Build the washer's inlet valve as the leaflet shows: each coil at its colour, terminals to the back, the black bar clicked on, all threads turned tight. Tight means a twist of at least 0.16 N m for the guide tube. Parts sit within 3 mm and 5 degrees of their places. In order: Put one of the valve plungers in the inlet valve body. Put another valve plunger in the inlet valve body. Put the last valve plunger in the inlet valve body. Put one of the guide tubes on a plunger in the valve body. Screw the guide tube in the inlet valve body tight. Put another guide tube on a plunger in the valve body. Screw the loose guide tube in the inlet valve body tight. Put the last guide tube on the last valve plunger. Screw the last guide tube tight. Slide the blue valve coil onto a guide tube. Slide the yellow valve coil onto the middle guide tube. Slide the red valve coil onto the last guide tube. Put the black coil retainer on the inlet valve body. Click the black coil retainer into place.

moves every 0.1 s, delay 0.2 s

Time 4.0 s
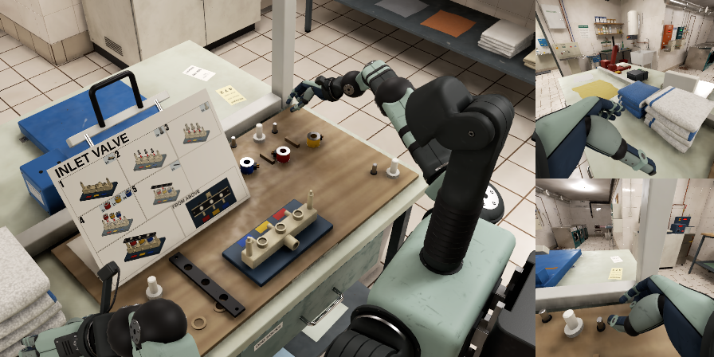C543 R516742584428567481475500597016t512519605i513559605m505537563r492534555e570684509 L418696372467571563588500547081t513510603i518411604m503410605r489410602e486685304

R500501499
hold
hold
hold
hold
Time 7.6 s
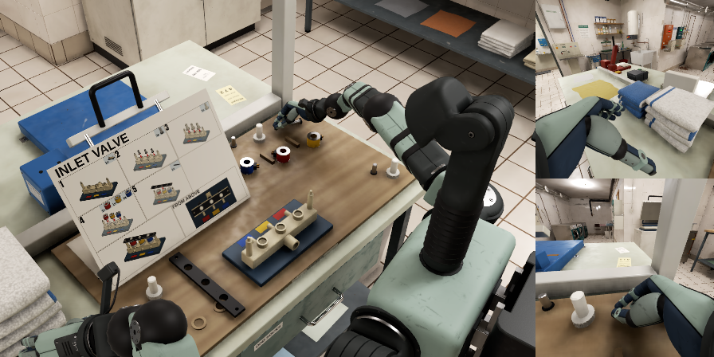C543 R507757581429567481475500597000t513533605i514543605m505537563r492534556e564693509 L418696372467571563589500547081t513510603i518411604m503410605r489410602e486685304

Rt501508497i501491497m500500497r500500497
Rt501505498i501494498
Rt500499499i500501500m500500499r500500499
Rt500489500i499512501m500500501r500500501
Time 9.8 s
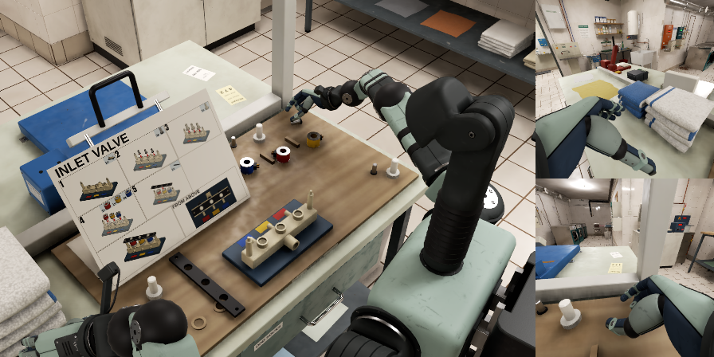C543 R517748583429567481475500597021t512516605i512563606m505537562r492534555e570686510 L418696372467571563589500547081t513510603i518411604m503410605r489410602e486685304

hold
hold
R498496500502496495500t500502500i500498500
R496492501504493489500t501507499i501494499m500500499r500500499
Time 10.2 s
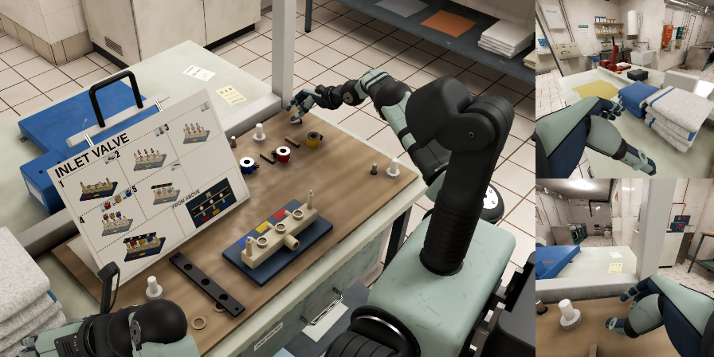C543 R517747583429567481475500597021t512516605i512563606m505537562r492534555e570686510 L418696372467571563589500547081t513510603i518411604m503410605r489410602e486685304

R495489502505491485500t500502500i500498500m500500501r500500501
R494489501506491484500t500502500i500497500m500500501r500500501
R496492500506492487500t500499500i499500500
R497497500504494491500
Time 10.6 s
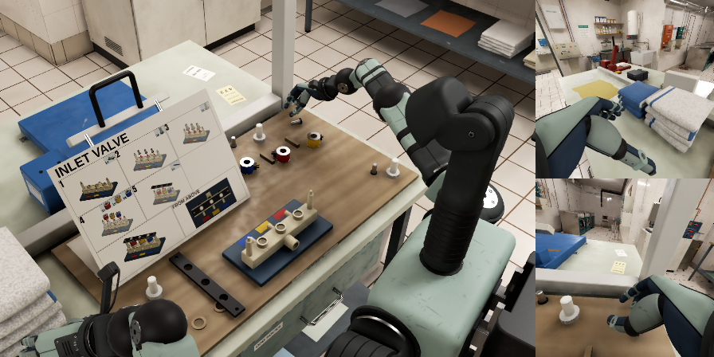C543 R515744584446582479463500593016t513520604i513560605m505537562r492534556e569687510 L418696372467571563589500547081t513510603i518411604m503410605r489410602e486685304

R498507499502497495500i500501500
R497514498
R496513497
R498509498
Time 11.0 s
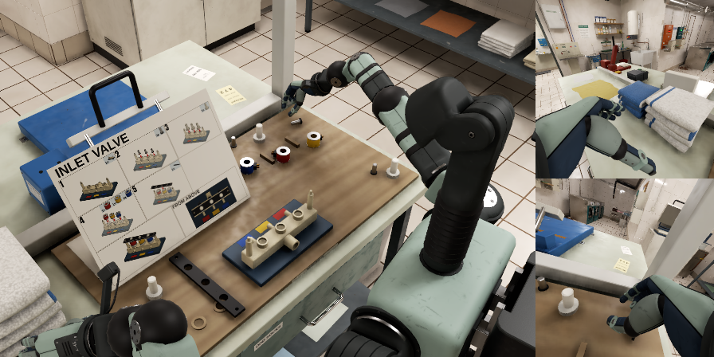C543 R514746584455587479458500591016t513519604i513560605m505537563r492534556e569690511 L418696372467571563589500547081t513510603i518411604m503410605r489410602e486685304

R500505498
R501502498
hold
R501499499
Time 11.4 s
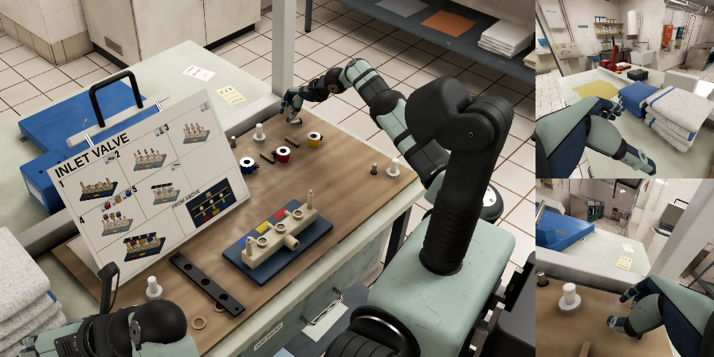C543 R513750584455587479458500591016t513519604i513560605m505537563r492534556e568692510 L418696372467571563589500547081t513510603i518411604m503410605r489410602e486685304

hold
hold
R502494500501501497500
R503489500503501492500
R504490501506503484500
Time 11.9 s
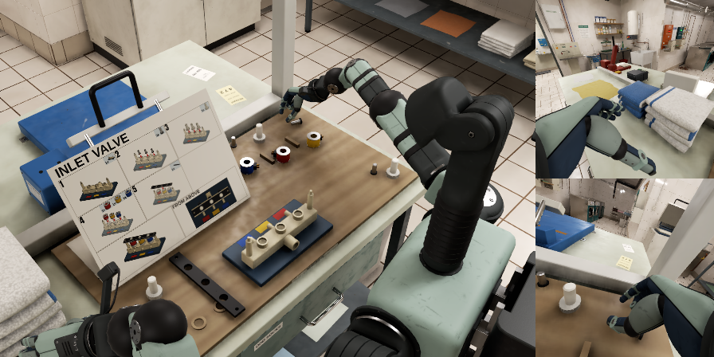C543 R513749584456588480458500591016t513519604i513560605m505537563r492534556e568691510 L418696372467571563589500547081t513510603i518411604m503410605r489410602e486685304

R504494502509505476500
R504496503511505471500
R505498504511505470500e478509488
R506500504511506471500e485517493
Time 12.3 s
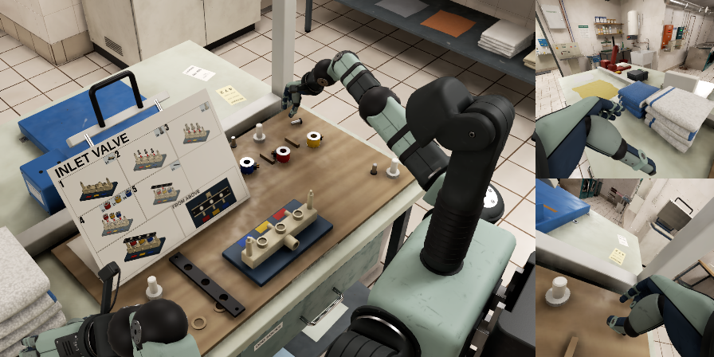C543 R515746586480598491463501593016t513519604i513560605m505537563r492534556e561687506 L418696372467571563588500547081t513510603i518411604m503410605r489410602e486685304

R505501504510505473500e494520499
R504502503508504478500e501521504
R504503501506503484500
R504505500503502491500
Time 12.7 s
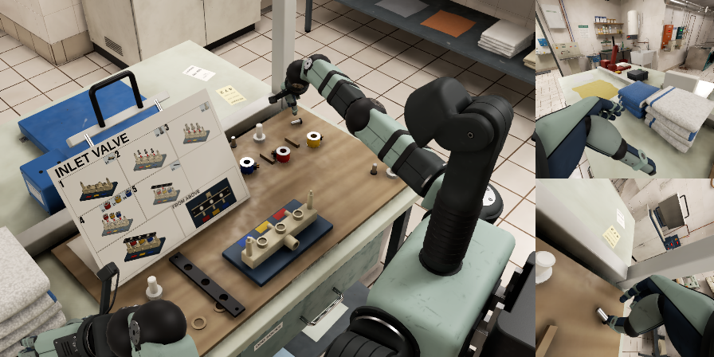C543 R518746589522597506471501596016t513519604i513560605m505537563r492534556e554692502 L418696372467571563589500547081t513510603i518411604m503410605r489410602e486685304

R504507499
R504506499
R502503499
R502501499
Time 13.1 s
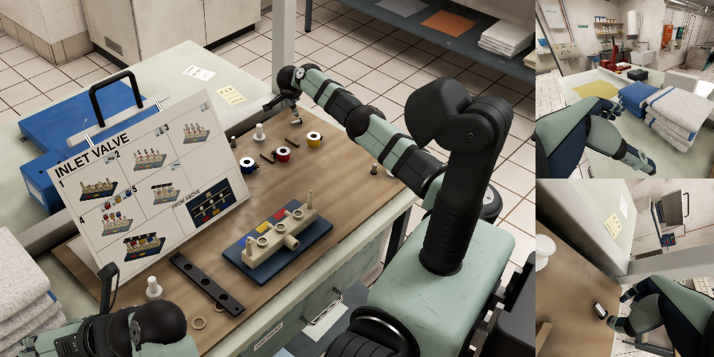C543 R519749589533594509473501596016t513519604i513560605m505537563r492534556e555698503 L418696372467571563589500547081t513510603i518411604m503410605r489410602e486685304

hold
hold
hold
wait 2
R503499497
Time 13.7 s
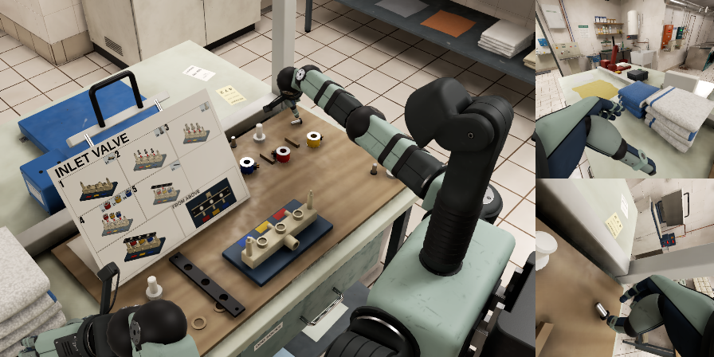C543 R519749589533594509473501596016t513519604i513560605m505537563r492534556e555698504 L418696372467571563589500547081t513510603i518411604m503410605r489410602e486685304

hold
hold
hold
R502500499
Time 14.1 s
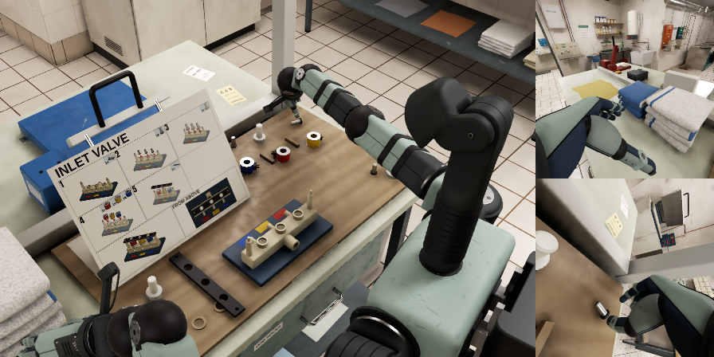C543 R519749589533594509473500596016t513519604i513560605m505537563r492534556e554697503 L418696372467571563589500547081t513510603i518411604m503410605r489410602e486685304

R502502499
R503509499500499500500
R504516500
R503518500
R503516499500499501500
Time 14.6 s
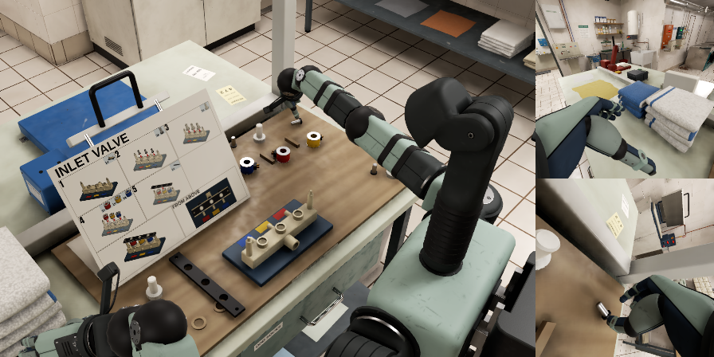C543 R519752589533594509472501596016t513519604i513560605m505537563r492534556e554699503 L418696372467571563589500547081t513510603i518411604m503410605r489410602e486685304

R503512499
R502509498
R502505498
hold
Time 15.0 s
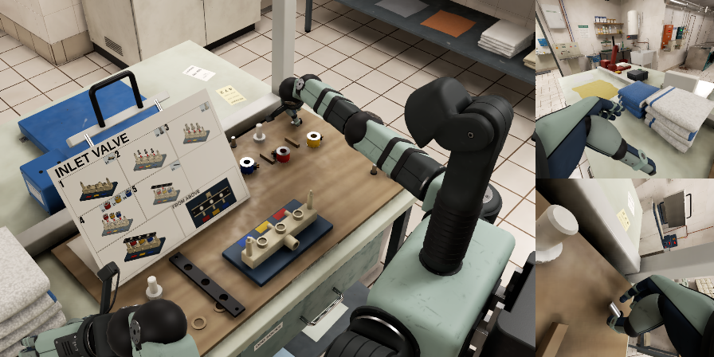C543 R520759590532594509471501596016t513519604i513560605m505537563r492534556e555703504 L418696372467571563589500547081t513510603i518411604m503410605r489410602e486685304

R502500499
Rt500501500i500498500
R502500498t500504500i500495500
hold
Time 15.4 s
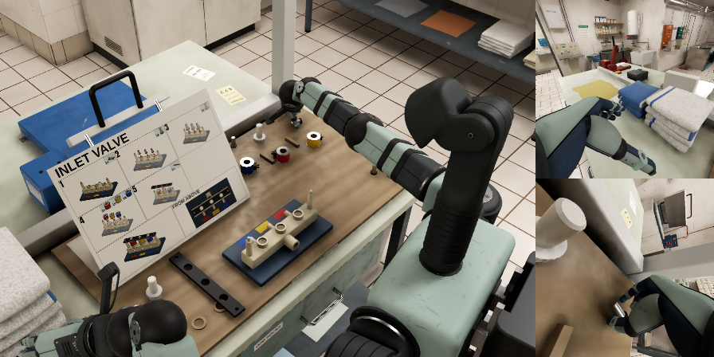C543 R520760590532594509471500596016t513519604i513560605m505537563r492534556e555703504 L418696372467571563589500547081t513510603i518411604m503410605r489410602e486685304

Rt500504500i500495500
Rt500504500i500494500
Ri501494500
Rt500503500i501493500
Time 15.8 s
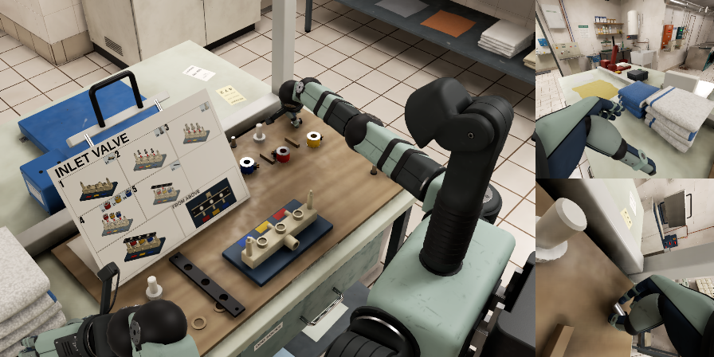C543 R520760590532594509471500596010t513523604i513555606m505537563r492534556e555703504 L418696372467571563589500547081t513510603i518411604m503410605r489410602e486685304

Rt500504500i501493499
Ri501492499
Rt500504500
Rt500503499i501495498m500500499r500500499
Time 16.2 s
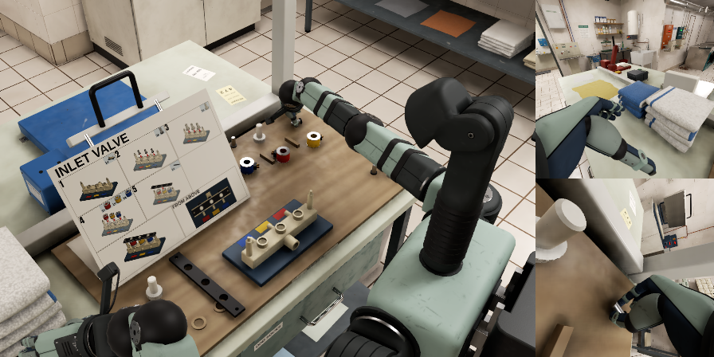C543 R520760590532594509471500596003t513527604i513549606m505537563r492534556e555703504 L418696372467571563589500547081t513510603i518411604m503410605r489410602e486685304

Rt500507498i501492497m500500497r500500497
hold
Rt501508498i501492498m500500497
Rm500500497r500500498
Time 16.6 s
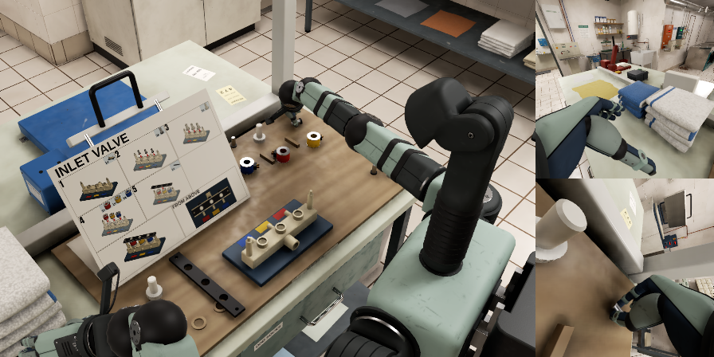C543 R520760590532594509471500596002t513527605i513548606m505537562r492534555e555703504 L418696372467571563589500547081t513510603i518411604m503410605r489410602e486685304

Rr500500498
hold
R503498499m500500497r500500498
R502488498e500494500
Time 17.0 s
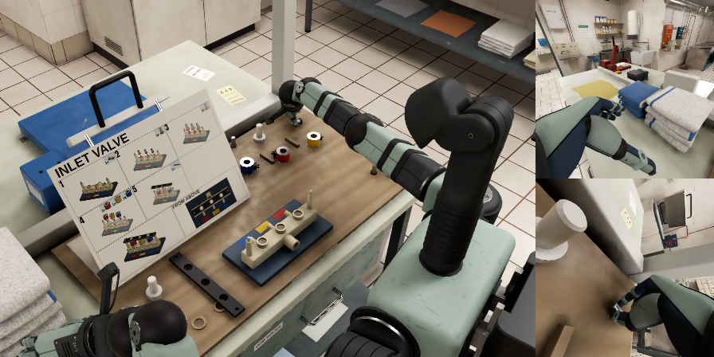C543 R520759590532594509471500596002t513528605i513548606m505537558r492534552e555703504 L418696372467571563589500547081t513510603i518411604m503410605r489410602e486685304

R501477495t501507498i501493498r500501498e496485497
R500475486496497502500t501505498i501495498e488476491
R498480475491494505500m500500501r500501500e483473485
R495483458485490508500
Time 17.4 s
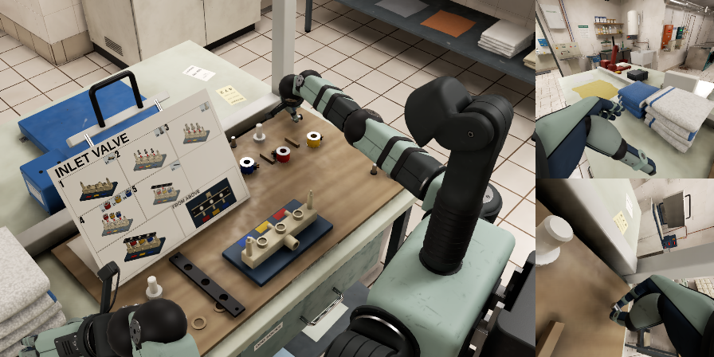C543 R520754589532594509471501596002t513528605i513548606m505537555r492534549e554700503 L418696372467571563589500547081t513510603i518411604m503410605r489410602e486685304

R493485445479486511500r500500501
R492486439476485512500
R492487438476484512500t500506498i501494498
R492488438476484513500t500507498i501493498
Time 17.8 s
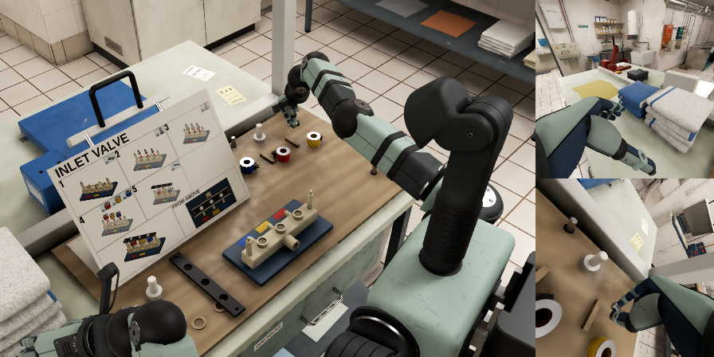C543 R516747569519598489454518587002t513527604i514548606m505537556r492535550e545686493 L418696372467571563588500547081t513510603i518411604m503410605r489410602e486685304

R491489438475484513500t500508498i501492498m500500499r500500499e513476501
R490490438475483512500r500501499e520475506
R491491438476483512500t501508498e522479509
R490492438476483513500m500500499r500501499e522485511
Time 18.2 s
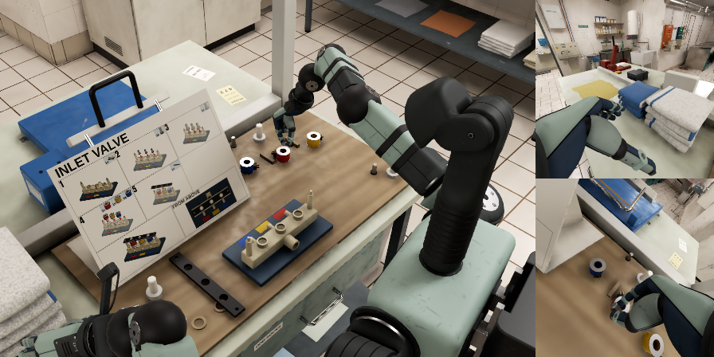C543 R511741541507590458431535563002t513528604i513548606m505537556r492535550e547675490 L418696372467571563589500547081t513510603i518411604m503410605r489410602e486685304

R489493438475483513500e523493515
R489494438475484513500e523499518
R489495438475484513500e521507519
R488495436476483513500e518514521
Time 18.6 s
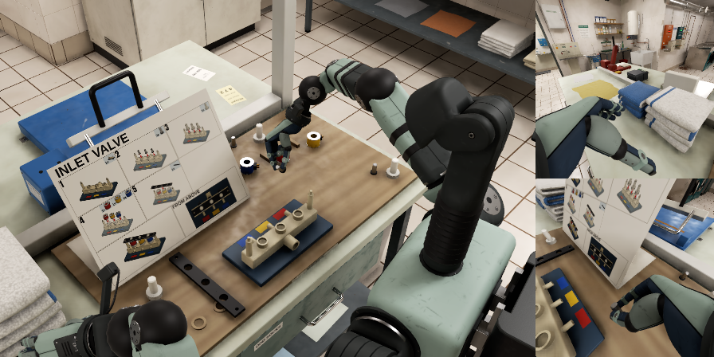C543 R505738509506568427411536526002t513528604i513548606m505537555r492536548e558667495 L418696372467571563589500547081t513510603i518411604m503410605r489410602e486685304

R489496437476483513500e514523521
R489496439477485513500e507531521
R489497444478486512500e500537516
R491499454482488510500e495538511
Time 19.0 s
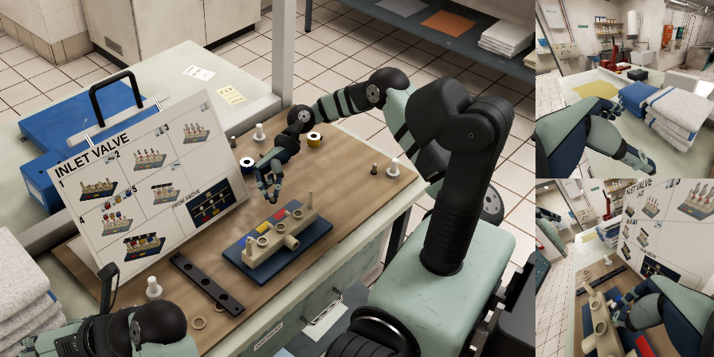C543 R500735481516540410403521492002t513528604i513548606m505537555r492536548e563675503 L418696372467571563589500547081t513510603i518411604m503410605r489410602e486685304

R494502466486491508500e494536508
R497507479491495505500e495527503
R500512489496498502500t501505499i501494498e494519501
R501513495i501495498m500500501r500499501
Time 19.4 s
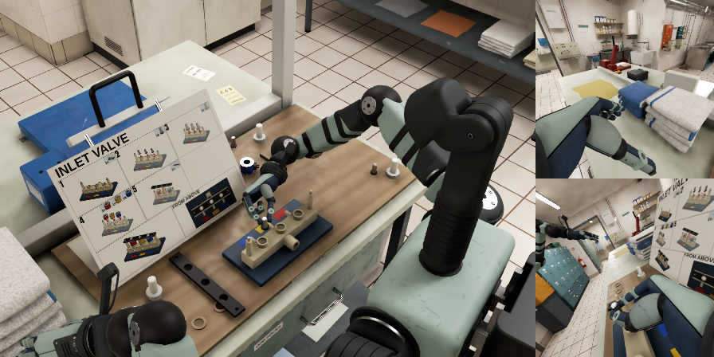C543 R497735466525523406403507476002t513528604i513548606m505537555r492536548e562686506 L418696372467571563589500547081t513510603i518411604m503410605r489410602e486685304

R501511499
R501507500m500500502r500499502
R502503500
hold
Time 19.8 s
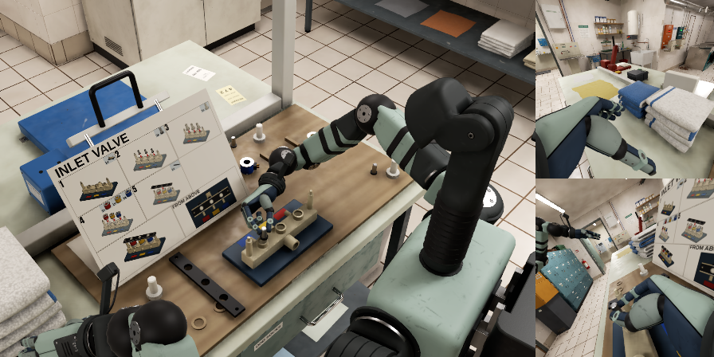C543 R497740464526521406403506475002t513527604i513548606m505537556r492535549e560692506 L418696372467571563589500547081t513510603i518411604m503410605r489410602e486685304

hold
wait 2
R501500501
R501500502
hold
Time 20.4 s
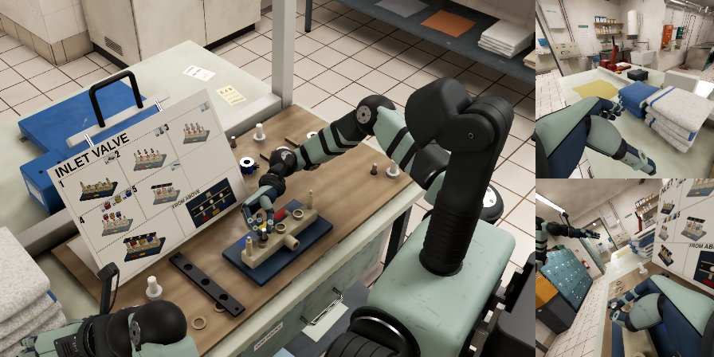C543 R497741464526521406403506475002t513527604i514548606m505537557r492535551e560692506 L418696372467571563589500547081t513510603i518411604m503410605r489410602e486685304

hold
hold
R500502500500500501500
R499504501
R500503501
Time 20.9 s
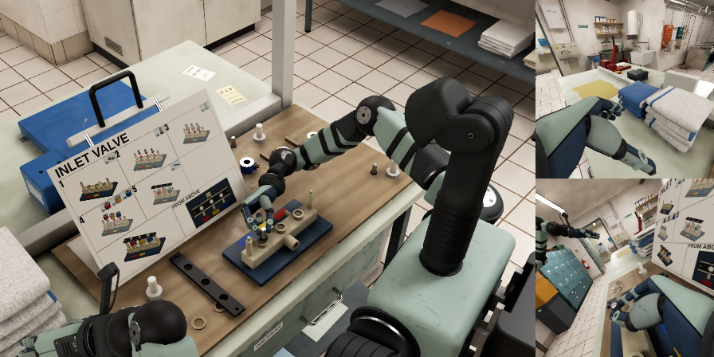C543 R497741465526521406403506475002t513527604i514548606m505537557r492535551e560693506 L418696372467571563589500547081t513510603i518411604m503410605r489410602e486685304

R501501500
R501500500
hold
hold
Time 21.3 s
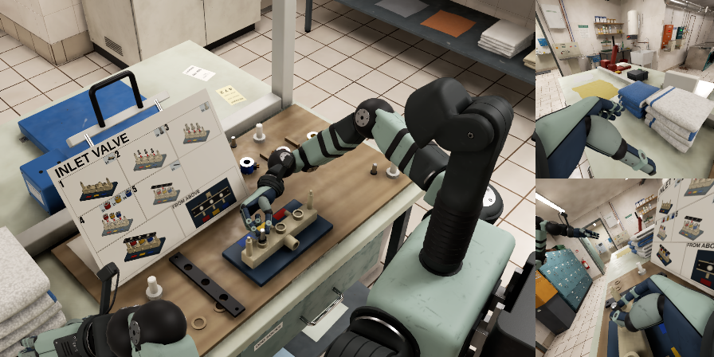C543 R496742465526521406403505475002t513527604i514548606m505537557r492535551e559695506 L418696372467571563589500547081t513510603i518411604m503410605r489410602e486685304

R502502500500499501500
R502505500
R502505499
R502503499
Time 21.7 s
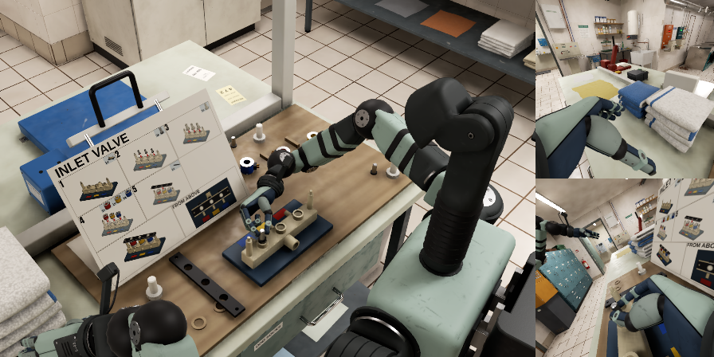C543 R496743465526522406403505474002t513527604i514548606m505537557r492535551e559695506 L418696372467571563589500547081t513510603i518411604m503410605r489410602e486685304

hold
R502500500
hold
R501500500
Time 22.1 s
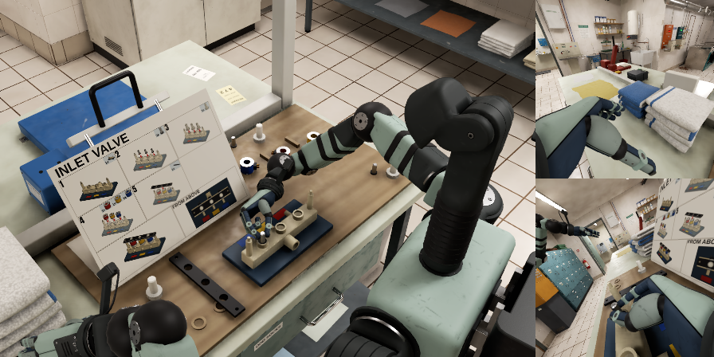C543 R496745465526522406404505474002t513527604i514548606m505537557r492535551e559697506 L418696372467571563589500547081t513510603i518411604m503410605r489410602e486685304

hold
hold
Rt500504499i500496499
Rt500501500i500499500
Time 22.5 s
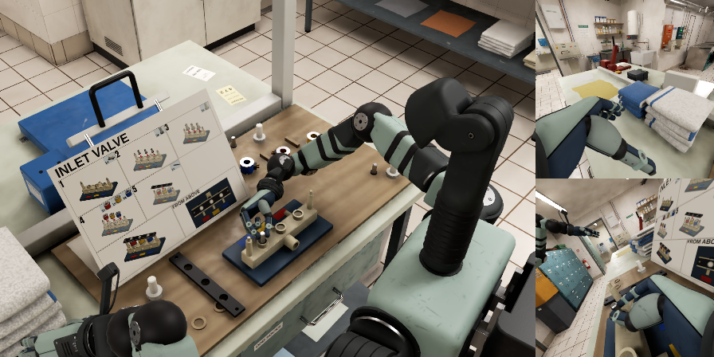C543 R496745465526522406404505474003t513527605i513548606m505537557r492535551e559697506 L418696372467571563589500547081t513510603i518411604m503410605r489410602e486685304

Rt500499500i500501500
hold
Rt500499500i500501500
Rt500499500i500501500
Rt500497500i500503500
R502499500t500494500i499508500m500500501r500500501
Rm500499503r500499503
Rt499497500m500499503r500499504
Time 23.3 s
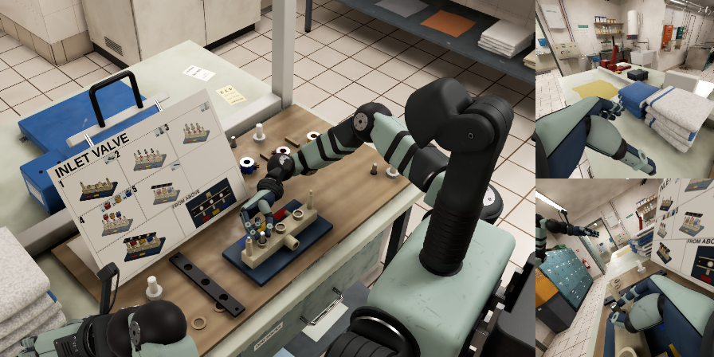C543 R496745465526522406404505474009t513523605i513552606m505537557r492535551e559697506 L418696372467571563589500547081t513510603i518411604m503410605r489410602e486685304

Rt499500500m500499503
Rt500501500m500500502r500500502
Rm500500502
hold
R501498501
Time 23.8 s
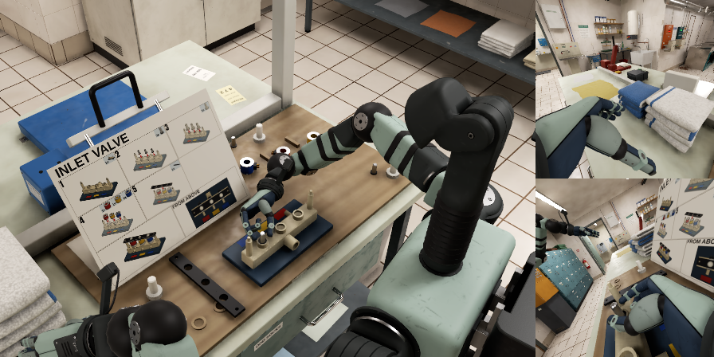C543 R496745465526522406404505474013t513521605i513557606m506536562r492534555e559697506 L418696372467571563589500547081t513510603i518411604m503410605r489410602e486685304

R501489505
R501480512500501500500
R502481522503506500500t500498500i500502500
R505487532507513500500
R508492546511520500500
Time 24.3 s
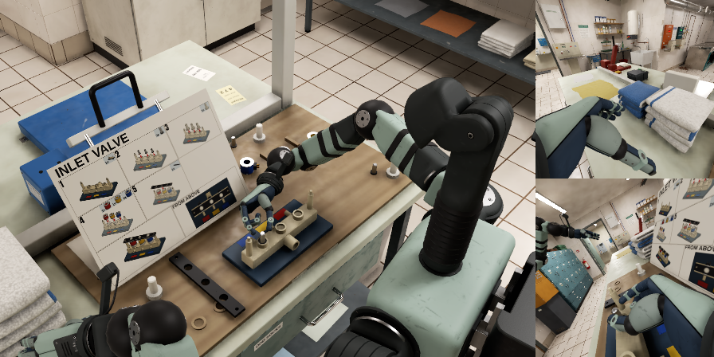C543 R496739469525522406403505476013t513521605i513558606m506536562r492534555e562693508 L418696372467571563589500547081t513510603i518411604m503410605r489410602e486685304

R511495557514525499500
R511497562515527499500
R509497562516528499500
R506498560516528498500
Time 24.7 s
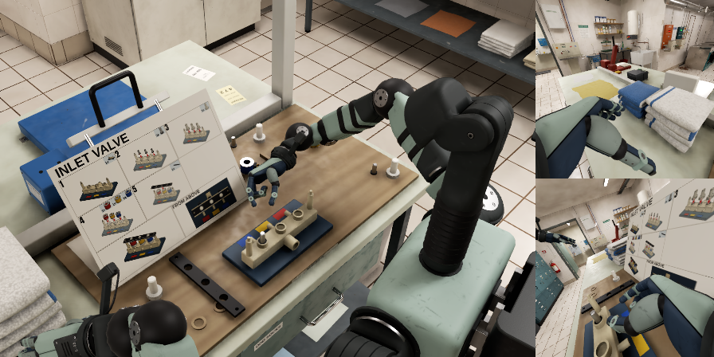C543 R498737490495539408401507509016t513519605i513559606m505536562r492534555e574678509 L418696372467571563589500547081t513510603i518411604m503410605r489410602e486685304

R503499560515528498500
R498501559514527495500
R494503559512527491500
R489504558511528489500
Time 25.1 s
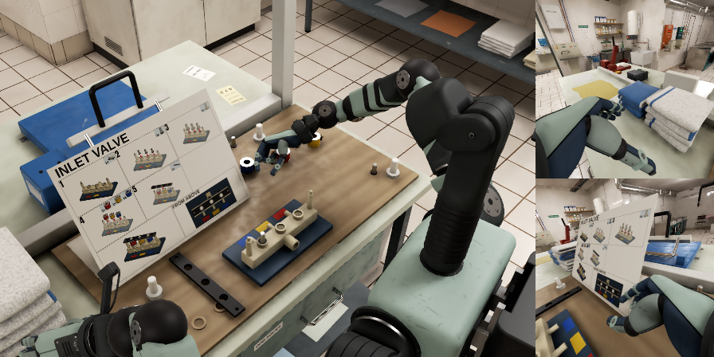C543 R498737514464556425411504545016t513519605i513559606m505536562r492534555e580669507 L418696372467571563589500547081t513510603i518411604m503410605r489410602e486685304

R486505558510528488500
R483505556510528488500
R482506554510527489500
R483506546508523490500
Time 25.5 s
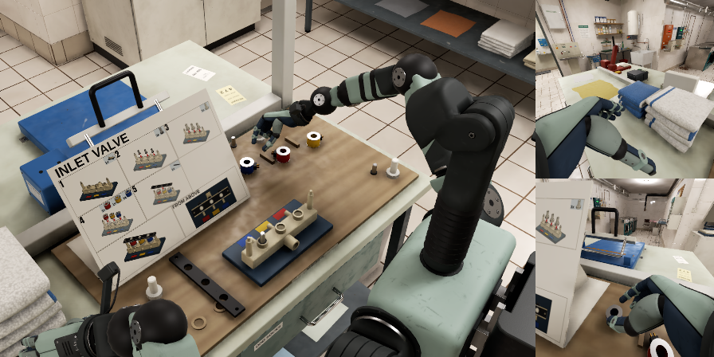C543 R493740545449576459442505581016t513519605i513559606m505536562r492534555e571665502 L418696372467571563588500547081t513510603i518411604m503410605r489410602e486685304

R485508536506519492500
R488513522505513495500
R491517510503507498500
R494516502501503499500
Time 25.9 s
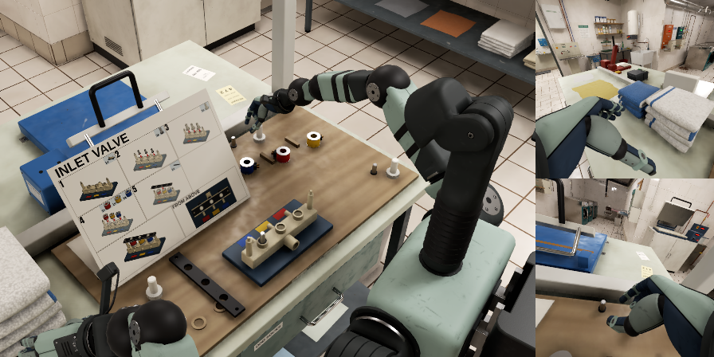C543 R487743565451586484470501596016t513519605i513559606m505536562r492534555e559672499 L418696372467571563588500547081t513510603i518411604m503410605r489410602e486685304

R497512499
R499506499
R500503499
hold
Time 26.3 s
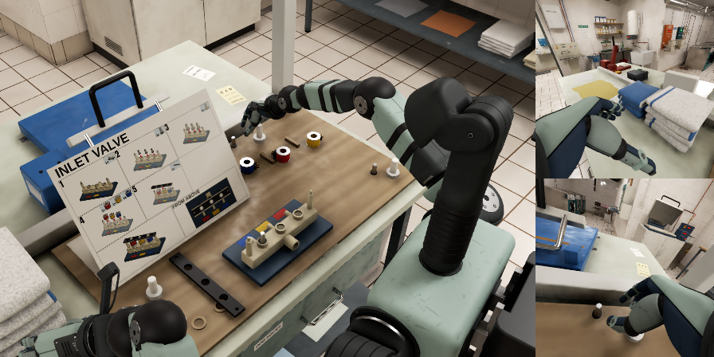C543 R484749566452587488474500597016t513519605i513559606m505536562r492534555e556677499 L418696372467571563589500547081t513510603i518411604m503410605r489410602e486685304

hold
hold
R495506498
R489511496
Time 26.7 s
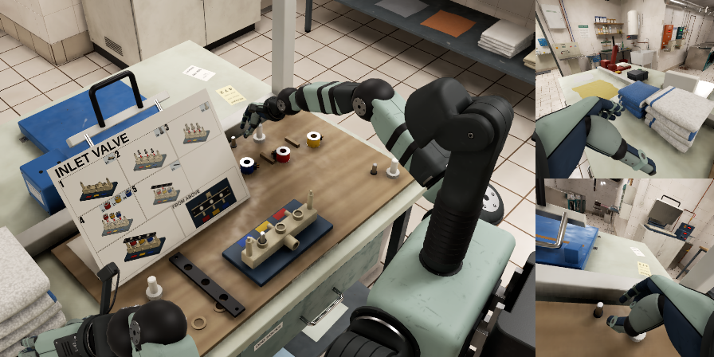C543 R484750566452587488474500597016t513519605i513559606m505536562r492534555e556677499 L418696372467571563589500547081t513510603i518411604m503410605r489410602e486685304

R487513496
R488511496
R491508497
R495505497
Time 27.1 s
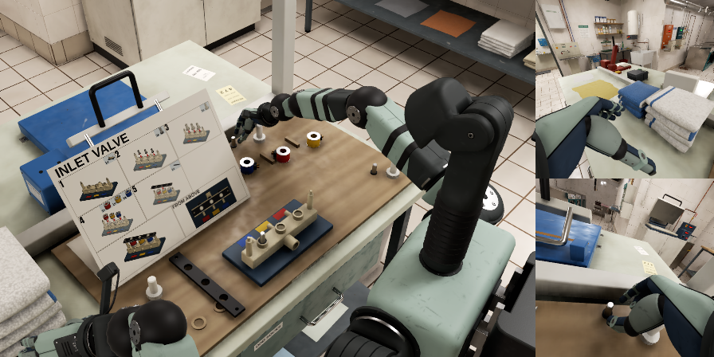C543 R479755565452587487474500597016t513519605i513559606m505536562r492534555e553682499 L418696372467571563589500547081t513510603i518411604m503410605r489410602e486685304

R498503498
hold
hold
Rt500503500i500495500
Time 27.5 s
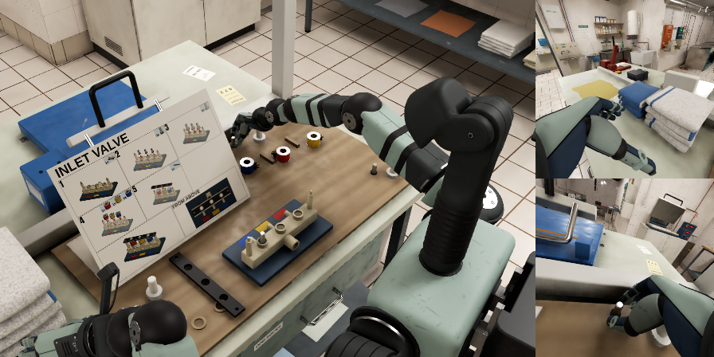C543 R476757564452587488474500597016t513519605i513559606m505536562r492534555e551685498 L418696372467571563589500547081t513510603i518411604m503410605r489410602e486685304

Rt500506500i500492500
Rt500506500i501492500
Rt500505500i501492500
Rt500505500i501492500
Rt500505500i501492499
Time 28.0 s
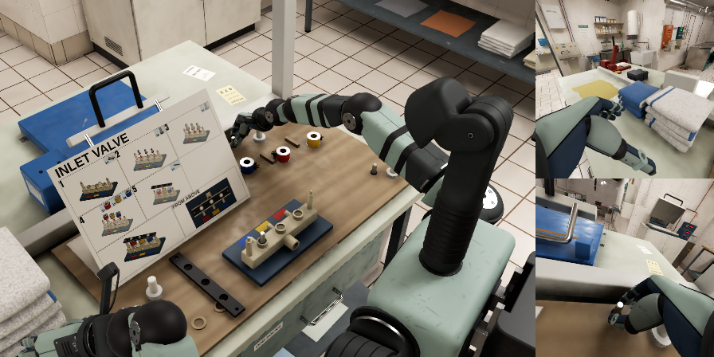C543 R476757564452587488474500597008t513524605i513553606m505536562r492534555e551685498 L418696372467571563589500547081t513510603i518411604m503410605r489410602e486685304

Rt500503500i501496499
Rt500505498i501493497
Rt500509497i501490497m500500498r500500498
Rt501509497m500500497
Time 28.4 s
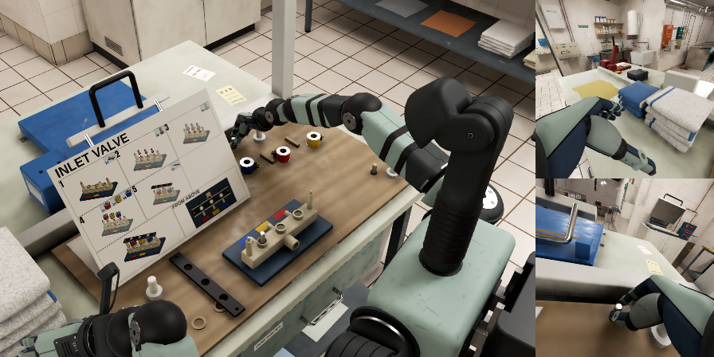C543 R476757564452587488474500597003t513526605i514547606m505536562r492534555e551685498 L418696372467571563589500547081t513510603i518411604m503410605r489410602e486685304

Rr500500497
Rm500500497
Rm500500497r500500498
R501498500
